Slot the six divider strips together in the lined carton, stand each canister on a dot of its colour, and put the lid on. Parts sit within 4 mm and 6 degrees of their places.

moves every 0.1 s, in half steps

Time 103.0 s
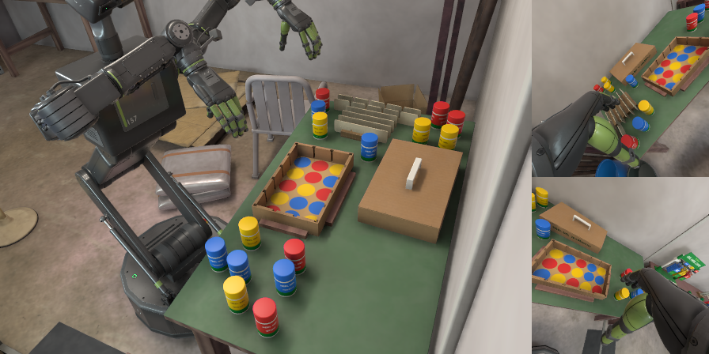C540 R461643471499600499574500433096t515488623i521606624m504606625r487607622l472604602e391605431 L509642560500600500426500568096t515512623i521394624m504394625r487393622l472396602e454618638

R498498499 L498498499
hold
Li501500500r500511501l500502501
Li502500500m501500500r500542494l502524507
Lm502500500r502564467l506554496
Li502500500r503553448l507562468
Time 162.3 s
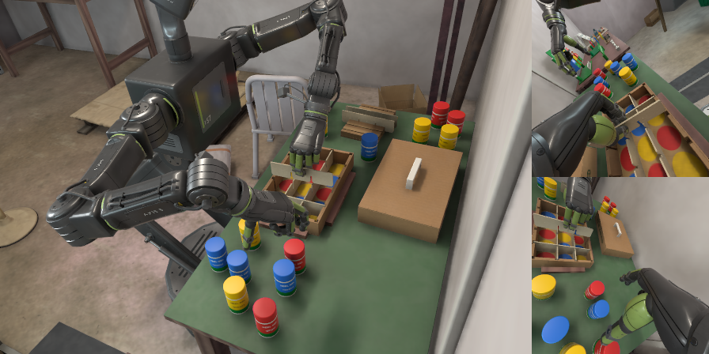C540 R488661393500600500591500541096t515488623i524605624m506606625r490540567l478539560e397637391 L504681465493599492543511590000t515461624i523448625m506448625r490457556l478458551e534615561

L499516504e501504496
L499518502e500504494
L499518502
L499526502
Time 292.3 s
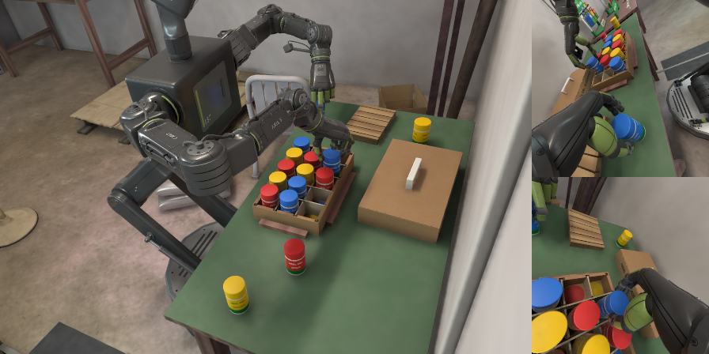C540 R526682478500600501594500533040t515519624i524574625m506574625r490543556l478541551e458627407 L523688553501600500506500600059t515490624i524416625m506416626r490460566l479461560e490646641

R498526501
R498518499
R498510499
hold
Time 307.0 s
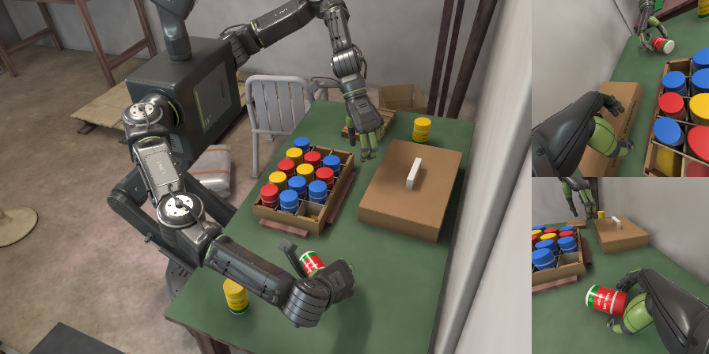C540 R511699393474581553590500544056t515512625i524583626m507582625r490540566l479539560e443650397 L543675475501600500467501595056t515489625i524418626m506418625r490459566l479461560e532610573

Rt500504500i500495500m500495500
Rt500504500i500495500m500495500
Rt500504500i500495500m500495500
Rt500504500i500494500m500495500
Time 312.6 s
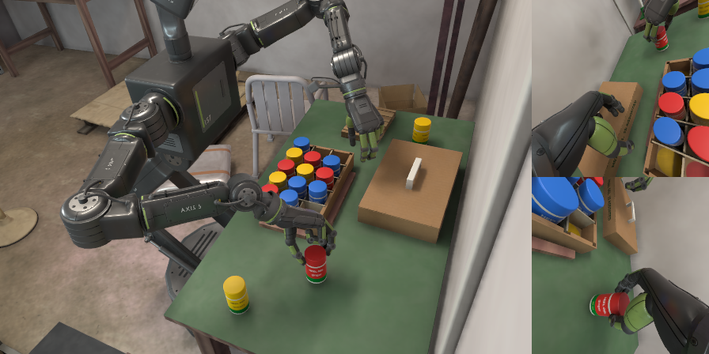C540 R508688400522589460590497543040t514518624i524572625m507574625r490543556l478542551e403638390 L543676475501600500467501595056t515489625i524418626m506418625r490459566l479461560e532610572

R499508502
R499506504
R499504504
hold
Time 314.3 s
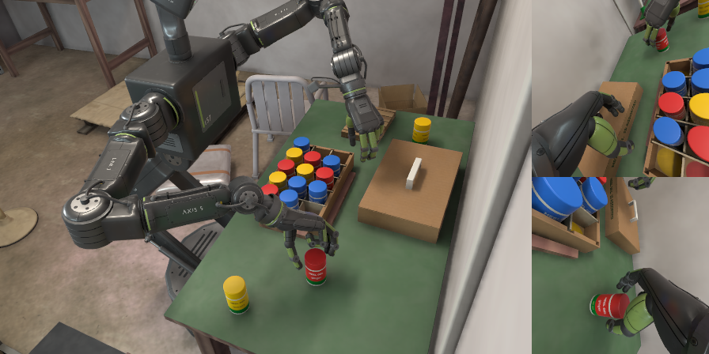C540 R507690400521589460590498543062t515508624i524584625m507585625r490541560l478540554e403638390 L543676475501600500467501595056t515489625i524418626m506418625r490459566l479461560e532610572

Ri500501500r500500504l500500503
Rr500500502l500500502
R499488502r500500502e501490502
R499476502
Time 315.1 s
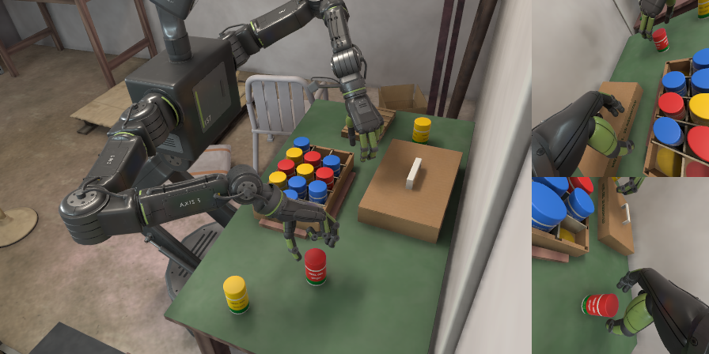C540 R508682400520591462591498542062t515508624i524585625m507585625r490541566l479540559e404635390 L543675475501600500467501595056t515489625i524418626m506418625r490459566l479461560e532610572

R503478495524504512500
R503482495527506513500
R503486495527506513500
R503488495526506511500
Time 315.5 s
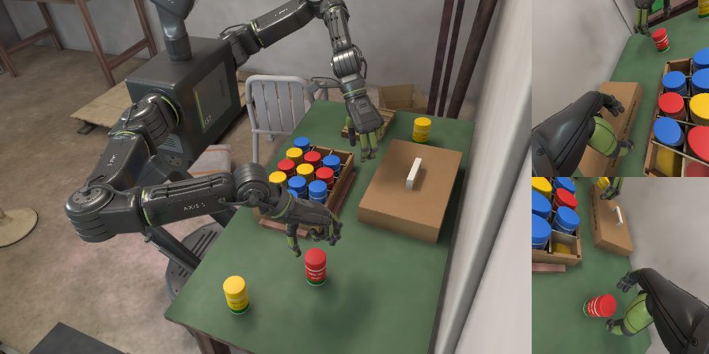C540 R508678399508598482593499537062t515508624i524585625m507585625r490541566l478539560e408634390 L543676475501600500467501595056t515489625i524418626m506418625r490459566l479461560e532610572

R501492496524504510500
R501498496521504509500
R501504498516504506500
R501508498510502505500
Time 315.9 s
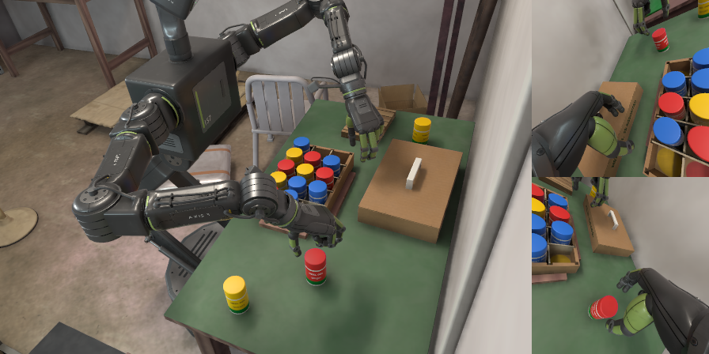C540 R508678398501600498594499534062t515508624i524585625m507585625r490541566l478539560e411634390 L543676475501600500467501595056t515489625i524418626m506418625r490459566l479461560e532610572

R500510500
R499508502
hold
hold
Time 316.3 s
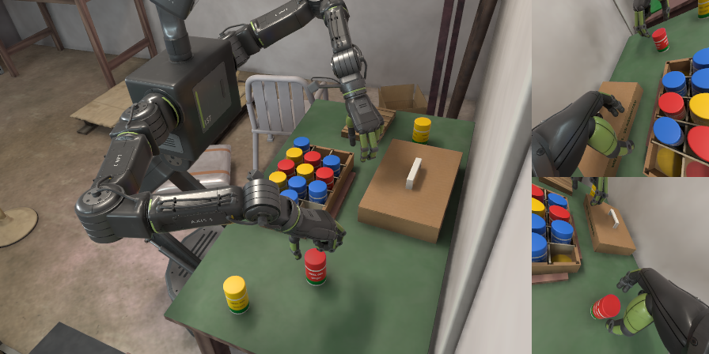C540 R508680398500600500594500534062t515508624i524585625m507585625r490541566l478539560e411635390 L543675475501600500467501595056t515489625i524418626m506418625r490459566l479461560e532610572

R499498502
hold
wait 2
R499508502t500504500i500498500m500498500
R499520502502502499500t500509500i499496500m500496500r500500497l500501498
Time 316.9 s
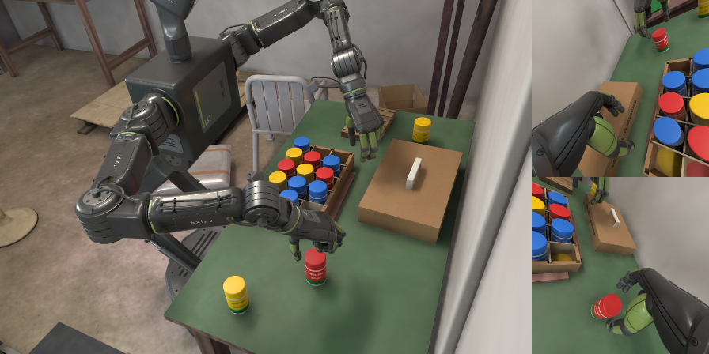C540 R508682398500600500594500534060t515510624i524584625m507584625r490541566l478539560e411635390 L543675475501600500467501595056t515489625i524418626m506418625r490459566l479461560e532610572

R499528502t500504500i500498500m500498500r500499500l501500500
R499528502t500499500i500501500m500501500
R499520502t500496500i500502500m500502500
R499512502i500501500
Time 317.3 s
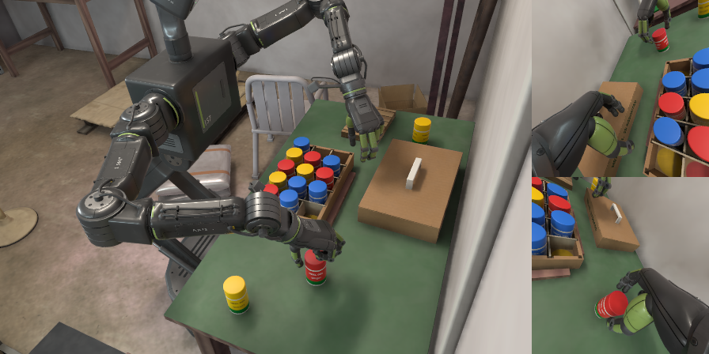C540 R508688398500600501594500533058t515511624i524584625m507584625r490540566l479539560e411637390 L543676475501600500467501595056t515489625i524418626m506418625r490459566l479461560e532610572

R499504502e498494501
R499500502
hold
hold
hold
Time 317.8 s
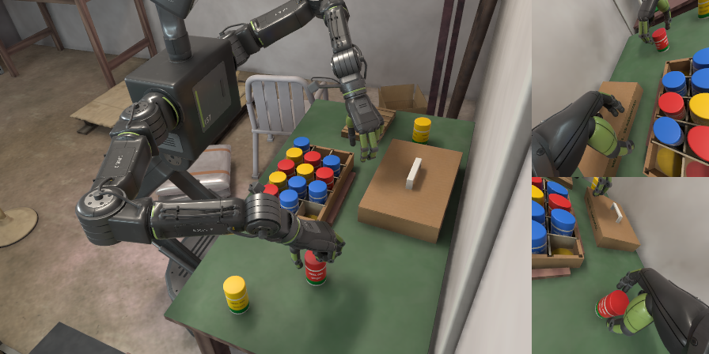C540 R508688398500600501594500533059t515510624i524584625m507584625r490540566l479539560e411636390 L543676475501600500467501595056t515489625i524418626m506418625r490459566l479461560e532609572

Rt500505500i500495500m500495500 Lt500502500i500498500m500498500
hold
Rt500505500i500495500m500495500
Rt500504500i500495500m500495500
Rt500504500i500495500m500495500
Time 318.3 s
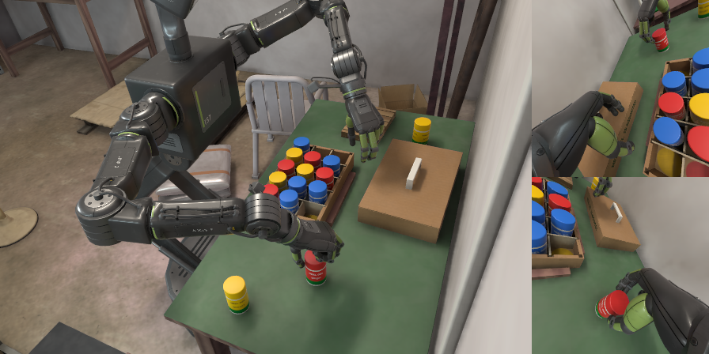C540 R508688398500600501594500533048t515515624i524578625m506578625r490540566l479539560e411636390 L543676475501600500467501595059t515490625i524416626m506416625r490459566l479461560e532609572

Rt500504500i500495500m500495500
Rt500504500i500495500m500495500
Rt500503500i500499500m500498500
R499498502t501510498i499497499m500496498r500501498l500501498
Rt501517497i499494499m500494498r500500497l500500497
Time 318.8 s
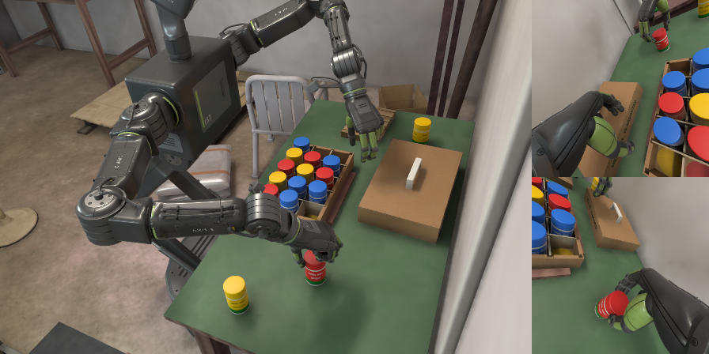C540 R508688398500600501594500533043t515517625i524575626m507575626r490540566l479539560e411636390 L543676475501600500467501595059t515490625i524416626m506416625r490459566l479461560e532609572

R501496502t501517497i499492499m500493498 L501498504
R501486502t501517497i499491499m499491498r500500497l501500497 L509498510
R499474504r500500497 L518498518
R500456508i499490498l501501498 L531498527
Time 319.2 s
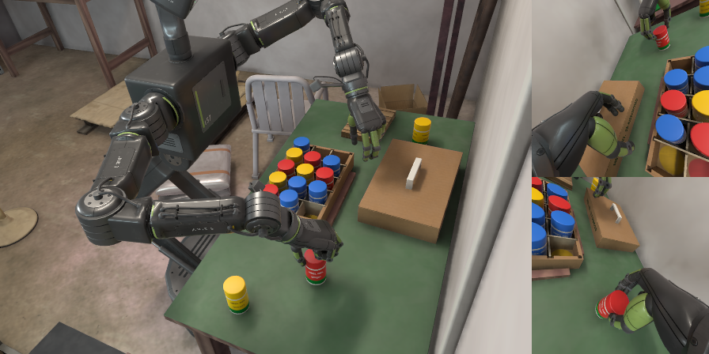C540 R508687398500600501594500533040t515519624i523574626m506574625r490540562l479539556e411636390 L545676476501600500467501595059t515490625i524416626m506416625r490459566l479461560e533610574

R500442515r500500497l500500498 L544498537
R502432530 L555498547
R506430548t501518496r500500497l500500498 L566500556
R507436569 L576500562e500526537
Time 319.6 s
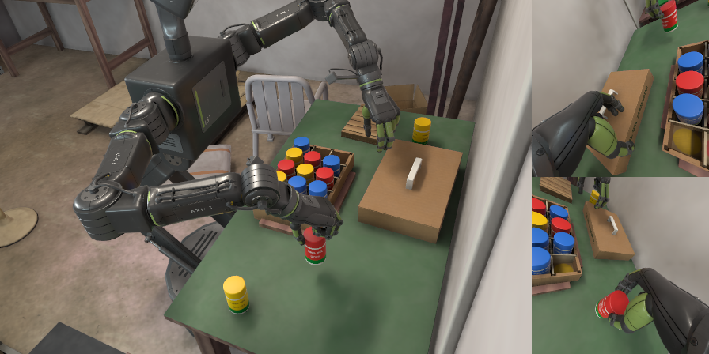C540 R509673404500600501594500533040t515519624i523574625m506574625r491540559l479539553e412632390 L557675485501600499467501595059t515490625i524416626m506416625r490459566l479461560e533615582

R510446585e520472505 L583500566e500526535
R510456593r499501499l500501499 L583498566e501528527
R512466599 L584498568501500502500e502528520
R510478599 L583500566e503528512
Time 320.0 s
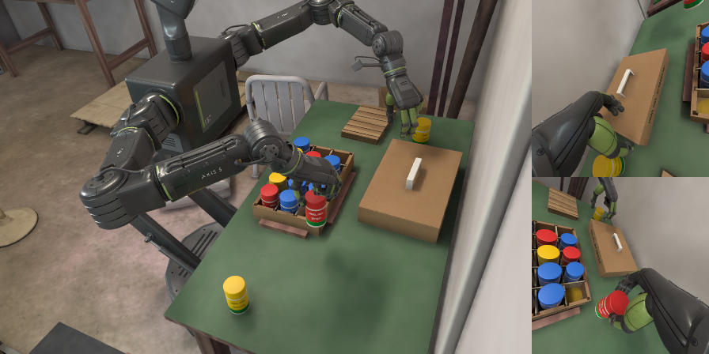C540 R511664423500600500594500533040t515519624i523574625m506574625r490540557l479540552e418627391 L576676499500600499467501595059t515490625i524416626m506416625r490459566l479461560e533621589

R510484601r500501499l500501499 L581502564e505528505
R510488601 L573504558e506526498
R510492601 L562504549e504518493
R510496601r500502499 L546506537
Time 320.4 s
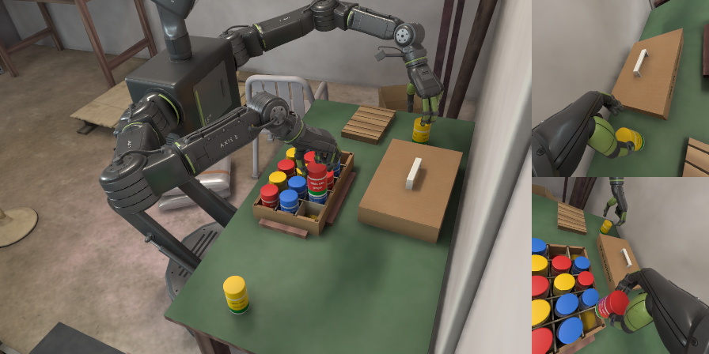C540 R514662445500600500594500533040t515519624i523574625m506574625r490541557l478541551e428621394 L593677512499600499467501595059t515490625i524416626m506416625r490459566l479461560e534627589

R510496601 L530508525
R508496602 L514510513
R508498602e569470538 L503508503
R508498600e569468545
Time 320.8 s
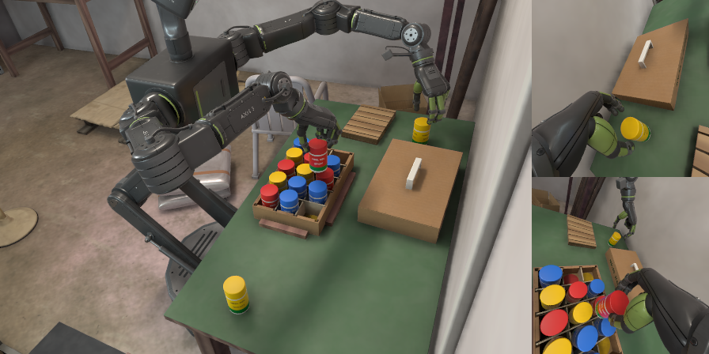C540 R516662468500600500594500533040t515519624i523574625m506574625r490543556l478541551e443615401 L597679515500600499468501595059t515490625i524416626m506416625r490459566l479461560e535629588

R510498599e571474551 L496502499
R509500591e567480552
R507502583e558484550
R505502567e546486545
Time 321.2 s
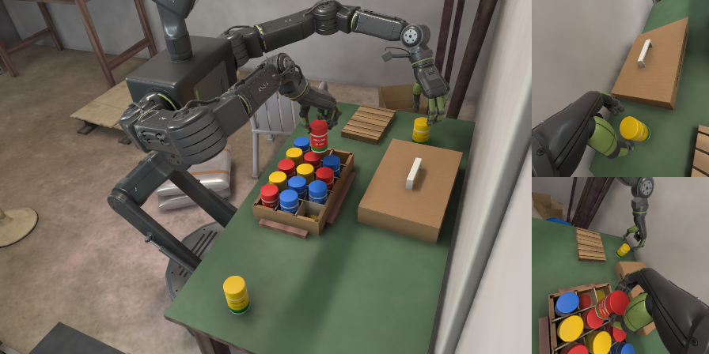C540 R518663486499600500594500533040t515519624i523574625m506574625r490543556l478541551e458610412 L597680515500600499467501595059t515490625i524416626m506416625r490459566l479461560e535629588

R502504551
R502504535
R500508521
R498508509 L498496499
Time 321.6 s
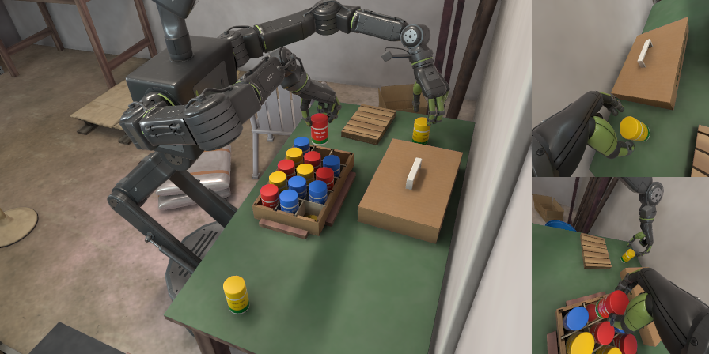C540 R519664497500600500594500533040t515519624i523574625m506574625r490543556l478541551e464609418 L597680515500600499467501595059t515490625i524416626m506416625r490459566l479461560e535629588

R497506503t500517497m501492498
hold
R498498499
hold
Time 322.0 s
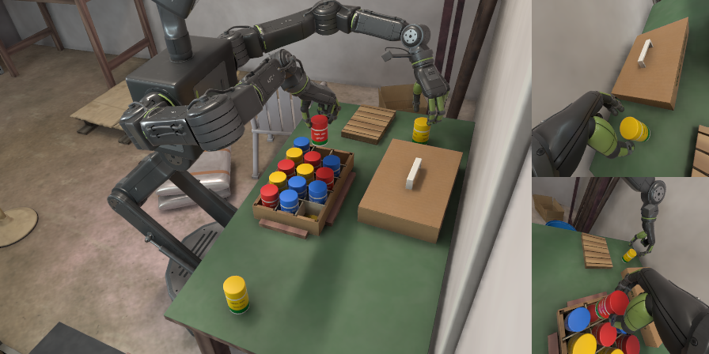C540 R519666497500600501594500533040t514519624i524574625m507574625r490543556l478541551e465610419 L597680515500600499467501595059t515490625i524416626m506416625r490459566l479461560e535629588

hold
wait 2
R495498495t502518496i499492498 L495498497
hold
L495496497
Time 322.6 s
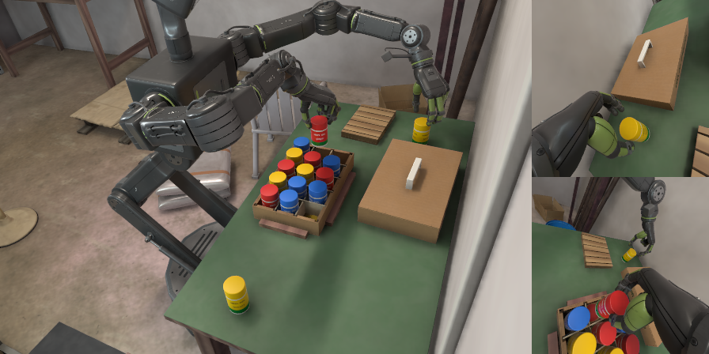C540 R519666497500600501594500533040t514519624i524574625m507574625r490543556l478541551e464610418 L597680515500600499467501595059t515490625i524416626m506416625r490459566l479461560e535629588

hold
hold
R498500501499498498500 L498508501
R498506501t503517497i499491499 L498520501500502500500
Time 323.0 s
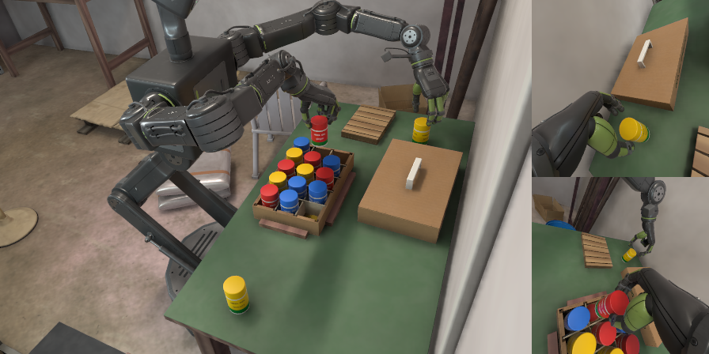C540 R519666497500600500594500534040t514519624i524574625m507574625r490543556l478541551e464610418 L597681515500600499467501595059t515490625i524416626m506416625r490459566l479461560e535629588

R498522501 L498526501
R498536501 L498524499
R496546501 L498520499
R496548499 L498512499
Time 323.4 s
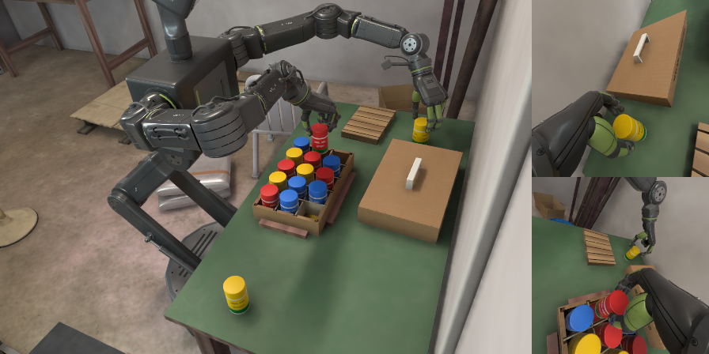C540 R519674497500600500594500534040t515519624i524574626m507574625r490543556l478541551e466614418 L597686515500600499468501595059t515490625i524416626m506416625r490459566l479461560e536632588

R498548499498500501500 L498504499
R498544499e511520503
R498536499e509518504
R498526499e506518500 L496498501
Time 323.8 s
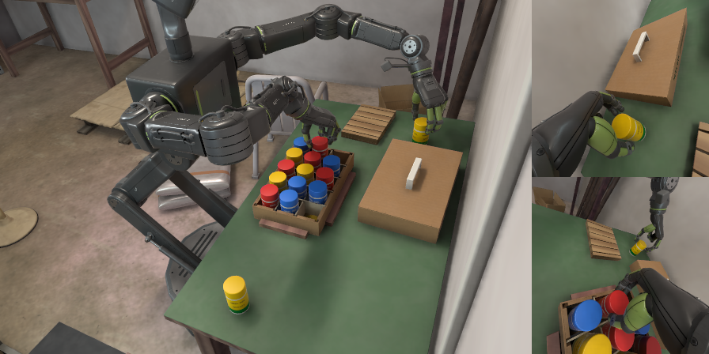C540 R519684497500600499594500534040t515519624i524574626m507574625r490543556l478541551e469619418 L597687515500600499468501595059t515490625i524416626m506416625r490459566l479461560e536633588

R498516499e504512501
R498508499e502506499
Re499502498 L498496499
hold
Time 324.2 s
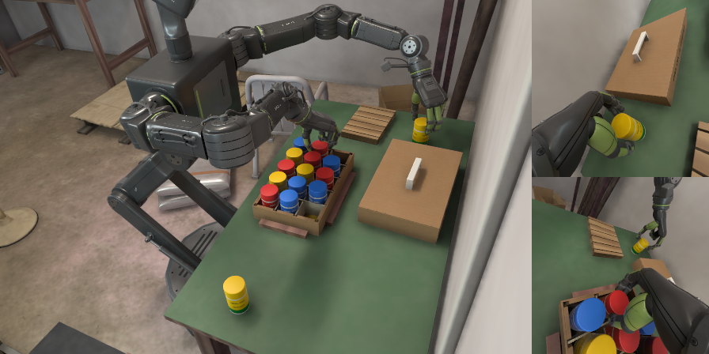C540 R519687497500600500594500534040t515519624i524574626m507574625r490543556l478541551e469621418 L597688515500600499468501595059t515490625i524416626m506416625r490459566l479461560e536633588

hold
R498498501
Rt501513498i499493499m499493498 Lt500495500i500505500m500505500
Rt500504500i500498500m500498500
Rt500499500i500501500m500501500 Li500505500
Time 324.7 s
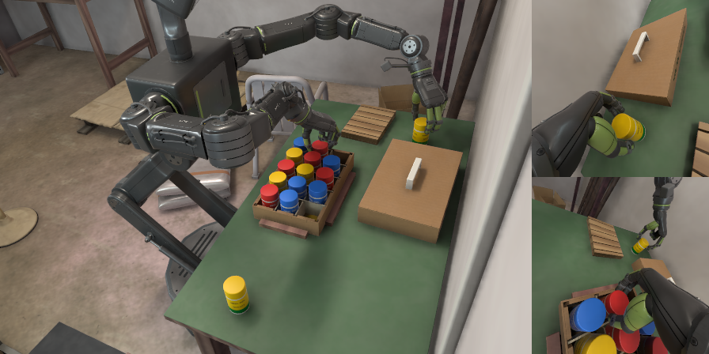C540 R519687497500600500594500534041t515518625i524574626m506574625r490543556l478541551e469621418 L597687515500600499468501595053t515487625i524420626m506420625r490459566l479461560e536633588

Rt500497500i500503500m501504500 Lt500496500i500505500m500505500
Rt500496500i500506500m500505500 Lt500496500i500505500
Rt500493500i500508500m500508500r500500503l500500503 Lt500496500i500505500m500505500
Rt500495500i500505500m500505500r500499504l500499503 Lt500496500i500506500m500504500
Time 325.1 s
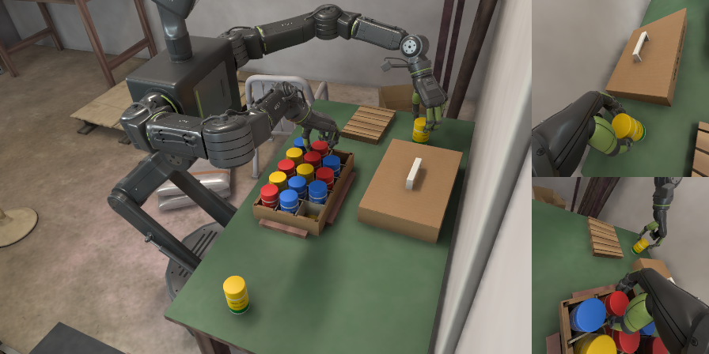C540 R519687497500600500594500534051t515514625i524580626m507579626r490543556l478541551e469621418 L597687515500600499468501595044t515484625i524425626m506424625r490459566l479461560e536633588

Rt500498500r500498507l501498506 Lt500501500i500501500m500504500
Rr500499504 Lt500496499i499502499m500501499
Rr500501503l500500503 Lt501489498i499505499m500503499r500500498l500499498
Rm499500500r500500502l500500502 Lt501481496i499508498m500505498r500500497l501500497
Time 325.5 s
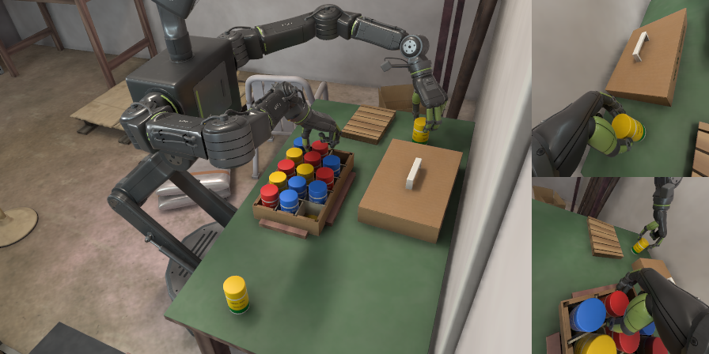C540 R519687497500600500594500534056t515511625i524582626m507582626r490541562l479539557e469621418 L597687515500600499468501595043t515484625i524426625m506426625r490459566l479461560e536633588

Rl500500502 Li499509499m500507499l501499497
Lt501482497i499510498m500508498r500500497l501499497
R498488499r500499502 L498486499r500500497
R498474499 L498472499t502483497l500500498
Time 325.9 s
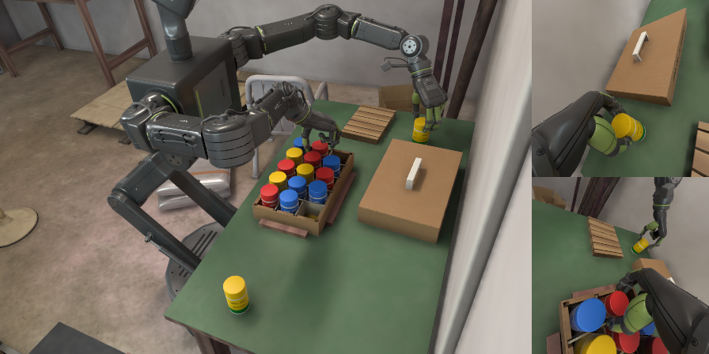C540 R519687497500600500594500534056t515512625i524582626m506582626r490541564l479539559e469621418 L597687515500600499468501595040t515481624i524426625m506426625r490459562l479460556e536633588

R495460495 L498454499r500500497l500500498
R490452486 L493440496e497470497
R478462460500502500500 L476436482r500499497l500499498e496466499
R464476433502504499500 L456442463e494466500
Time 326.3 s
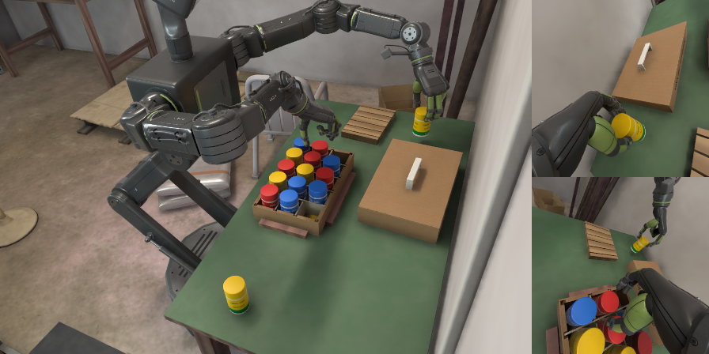C540 R518678493500600499594500534056t515512625i524582626m506582626r490540566l479540559e464616415 L595676513500600499468501595040t515482624i524427625m506426625r490459559l479460553e535627588

R456488413502506499500 L437456445e494468500
R454492405500506500500 L424470437r499499498l500499498e495472497
R454494405498506501500 L419478434e495472491
R453496407498506501500 L419482434e497470482
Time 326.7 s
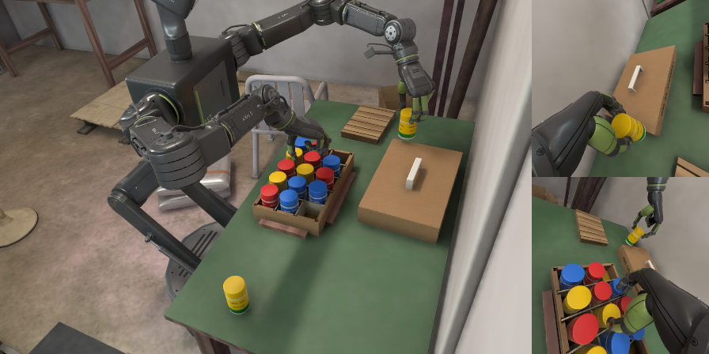C540 R508676473500600500596500529056t515512625i524582626m506582626r490540566l479540559e445618401 L580670500500600500468500595040t515482624i524427625m506426625r490458556l478458551e533620588

R453496407500506500500 L421482433e497470476
R454496405500506500500 L418484432e498470470
R452498406501506502500 L416486432e497468461
R453498407499508502500 L418486432e496466455
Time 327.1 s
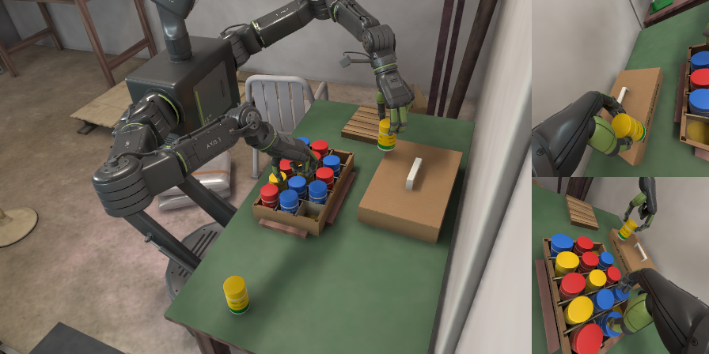C540 R498676452500600501597500525056t515512625i524582626m506582626r490540566l479540559e420623392 L562667486500600500468500595040t515482624i524427625m506426625r490458556l478458551e533613581

R455498407498508501500 L421488433e494468452
R455498407500506500500 L419488434e493468446
R453498407500506500500 L419488434e489468441
R453500407498506501500 L419488434e486468435
